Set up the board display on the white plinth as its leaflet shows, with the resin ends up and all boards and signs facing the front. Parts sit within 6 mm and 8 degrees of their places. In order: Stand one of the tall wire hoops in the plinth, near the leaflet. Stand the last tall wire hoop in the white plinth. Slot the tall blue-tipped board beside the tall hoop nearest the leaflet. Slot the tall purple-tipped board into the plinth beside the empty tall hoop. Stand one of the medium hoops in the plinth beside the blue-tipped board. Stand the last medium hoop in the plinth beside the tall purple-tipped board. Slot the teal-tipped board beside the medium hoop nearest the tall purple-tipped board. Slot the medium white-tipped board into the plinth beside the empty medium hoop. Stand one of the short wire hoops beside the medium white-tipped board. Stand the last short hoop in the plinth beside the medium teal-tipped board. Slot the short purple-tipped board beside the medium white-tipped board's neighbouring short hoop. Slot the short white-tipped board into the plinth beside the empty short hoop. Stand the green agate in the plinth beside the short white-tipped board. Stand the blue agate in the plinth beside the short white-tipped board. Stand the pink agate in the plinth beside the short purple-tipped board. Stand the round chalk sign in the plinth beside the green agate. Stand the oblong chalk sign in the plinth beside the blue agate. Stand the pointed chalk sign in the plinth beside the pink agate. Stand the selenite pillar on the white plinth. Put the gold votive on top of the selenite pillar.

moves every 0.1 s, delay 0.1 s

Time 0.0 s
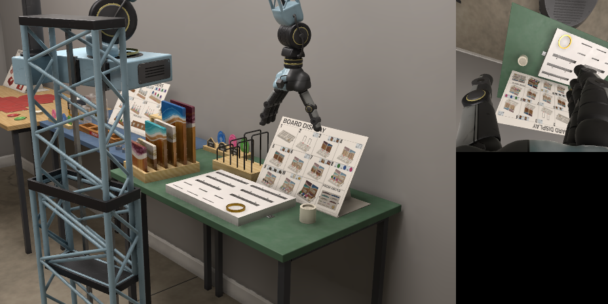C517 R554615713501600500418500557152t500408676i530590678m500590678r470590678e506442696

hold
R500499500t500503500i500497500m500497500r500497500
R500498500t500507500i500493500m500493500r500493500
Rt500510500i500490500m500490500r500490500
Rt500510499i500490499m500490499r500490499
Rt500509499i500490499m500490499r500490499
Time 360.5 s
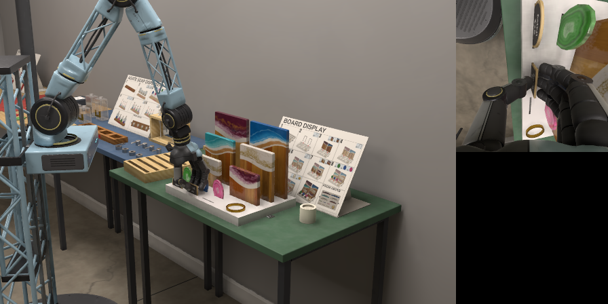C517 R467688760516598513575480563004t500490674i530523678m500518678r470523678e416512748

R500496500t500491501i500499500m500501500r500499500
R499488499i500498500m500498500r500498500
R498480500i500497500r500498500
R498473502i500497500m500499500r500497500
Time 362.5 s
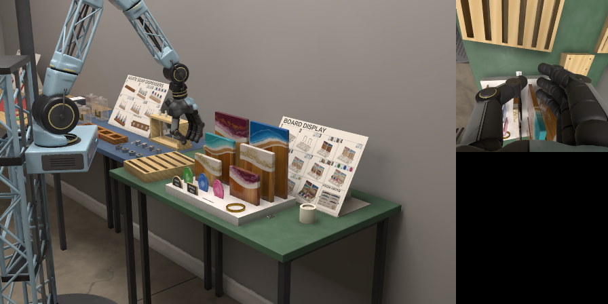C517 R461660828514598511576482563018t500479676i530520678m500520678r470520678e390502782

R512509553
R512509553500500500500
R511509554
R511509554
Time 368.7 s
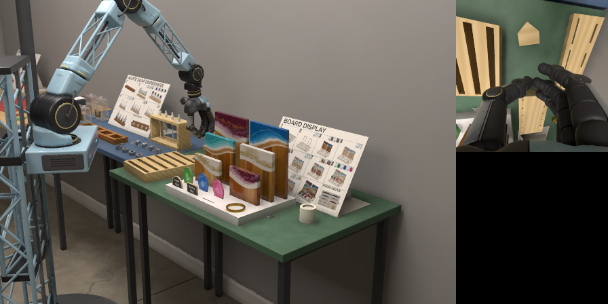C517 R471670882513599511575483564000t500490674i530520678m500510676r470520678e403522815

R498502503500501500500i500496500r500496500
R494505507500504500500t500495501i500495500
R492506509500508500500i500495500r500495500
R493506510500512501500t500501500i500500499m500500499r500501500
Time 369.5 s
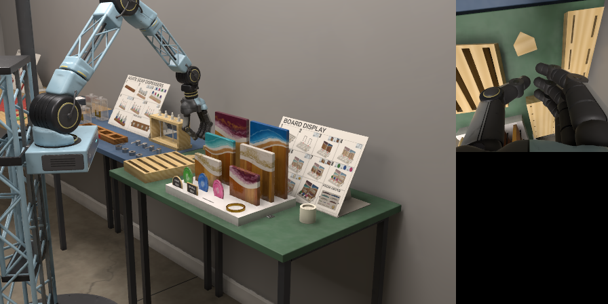C517 R467673887513599508588484546006t500484675i530515678m500514678r470515678e398526823

R494505509500519501500
R494506508500519501500
R494506508500519501500
R494505508500520501500
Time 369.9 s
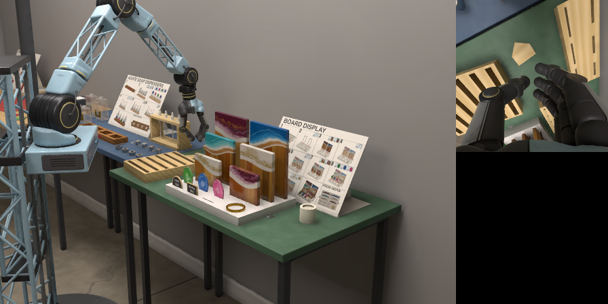C517 R465676891513599505597486519007t500484675i530514678m500514678r470514678e394529830

R494506507500520501500
R494506507500519501500
R496506507500519501500
R495506506500519501500
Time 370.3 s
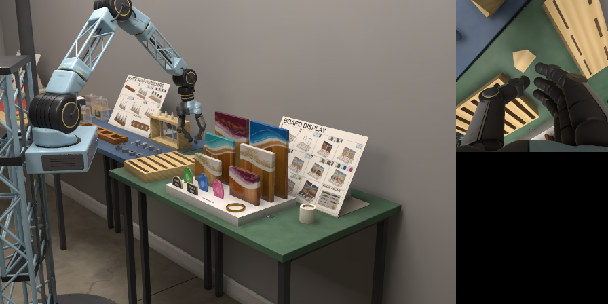C517 R462678894512599501599488490007t500484675i530514678m500514678r470514678e389533836

R495507506500519501500
R495507506500519501500
R495509507500519501500
R496510506500518501500
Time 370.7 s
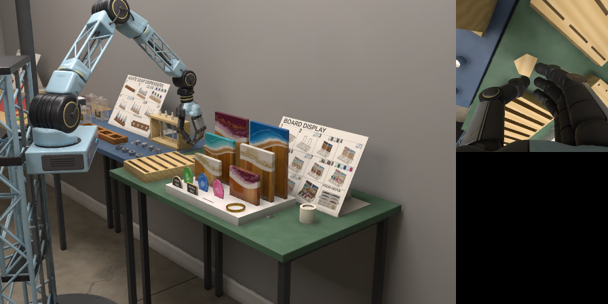C517 R460681897510600498592490463007t500484675i530514678m500514678r470514678e386537842

R496510505500517501500
R497509504500515501500
R497510504500510500500
R497512503500506500500
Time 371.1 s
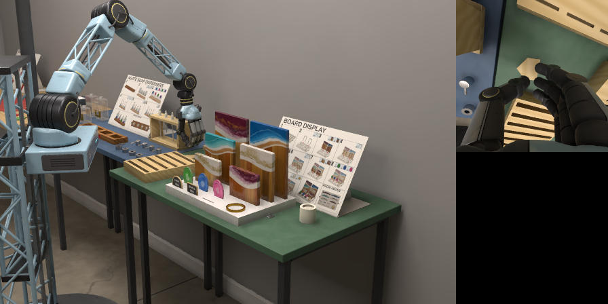C517 R458685899507600496580492441007t500484675i530514678m500514678r470514678e384542847

R498511502
R500508500
R500504500
hold
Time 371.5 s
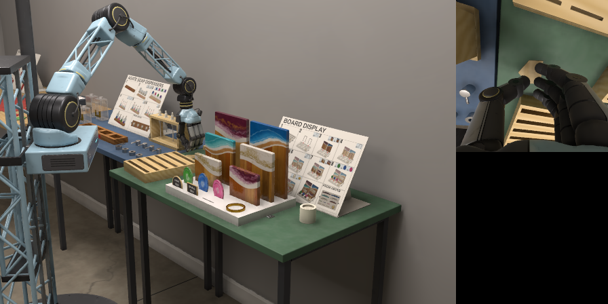C517 R458690900507600495577492437007t500484675i530514678m500514678r470514678e384545850

hold
hold
R500507500
R499514500
R499515500
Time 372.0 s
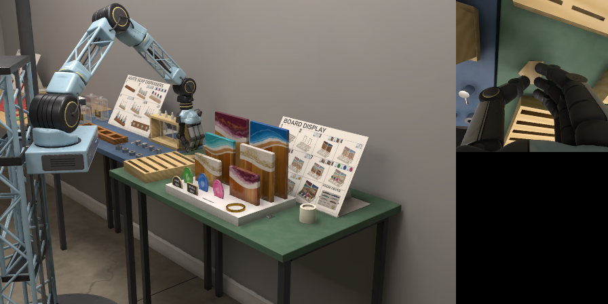C517 R458691900507600495577492437007t500484675i530514678m500514678r470514678e385546850

R499511500
hold
hold
hold
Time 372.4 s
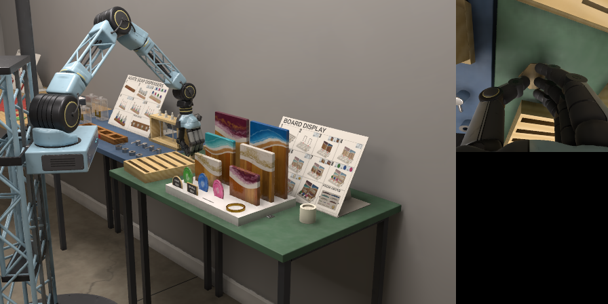C517 R457696900507600495577492437007t500484675i530514678m500514678r470514678e386549852

hold
R500500500
R500502500
R500503500
R500503499
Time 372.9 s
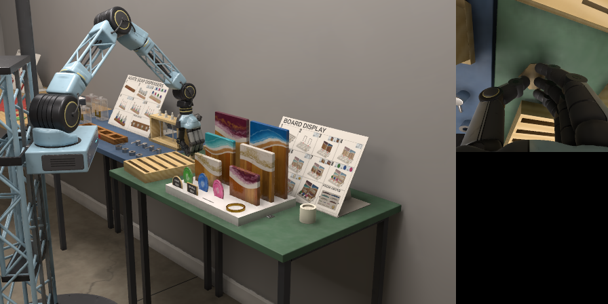C517 R457696900507600495577492437007t500484675i530514678m500514678r470514678e386549852

R500500499t500500501
hold
hold
R500500500
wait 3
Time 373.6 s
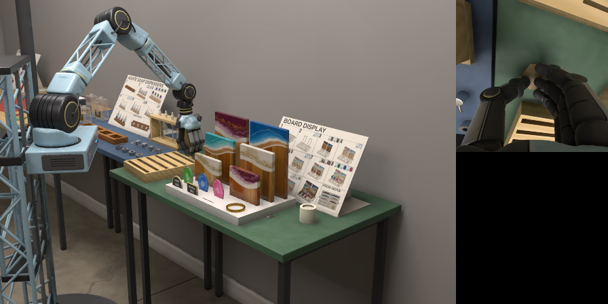C517 R457696900507600495577492437006t500485676i530514678m500514678r470514678e386549852

Rt500499500
R500501499
R501501498500497500500
R502501497500494500500
R504501496500492500500t500499501
R504501495500491500500
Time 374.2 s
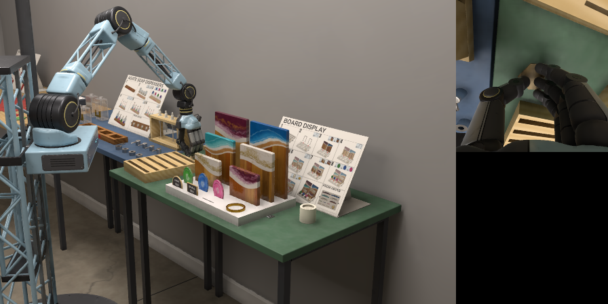C517 R458697900507600496581492441007t500484676i530514678m500514678r470514678e387548851

R504501495500491500500
R503502494500490500500
R503502494500490500500
R504501494500490500500
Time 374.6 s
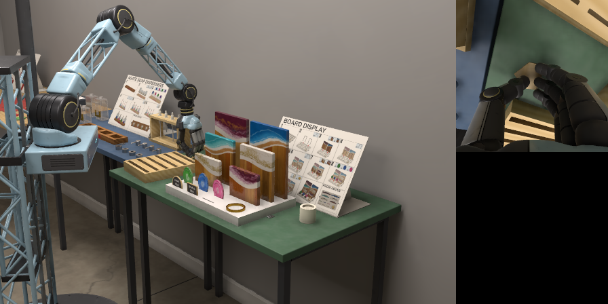C517 R459696898508600497588492453007t500483676i530514678m500514678r470514678e389547849

R504501494500490500500
R504502494500490500500
R504501495499491500500
R504501495499491500500t500500499
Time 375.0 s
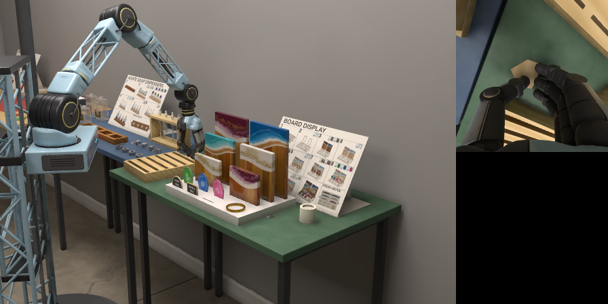C517 R461696896508600499594492466007t500483676i530514678m500514678r470514678e392545846

R503501495500490500500t500501499
R504501494500490499500
R504501495500490499500
R503501496500490500500
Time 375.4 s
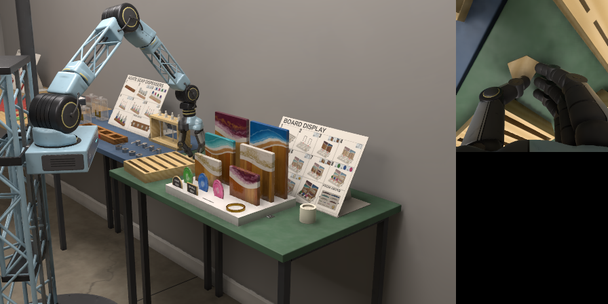C517 R462697894509600499597491479007t500484675i530514678m500514678r470514678e395544844

R504501495500491500500
R504501494500491500500t500500501
R503501495500490500500t500499501
R504501495500490500500
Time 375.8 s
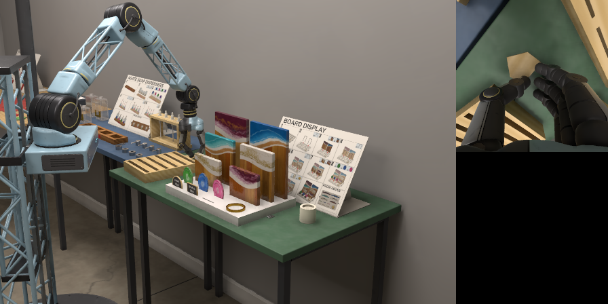C517 R463697892509600500599491493006t500485675i530514678m500514678r470514678e398543841

R504501495500491500500
R503501495500491500500
R504501494500490500500
R504501494500490500500
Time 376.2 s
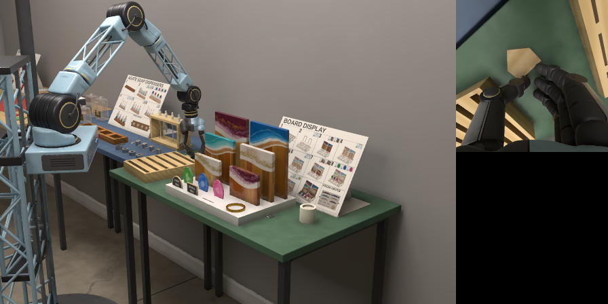C517 R465697891509600502599491507006t500485676i530514678m500514678r470514678e401542839

R504501495500491500500
R503500496500491500500
R503501495500490500500
R504501495500490500500
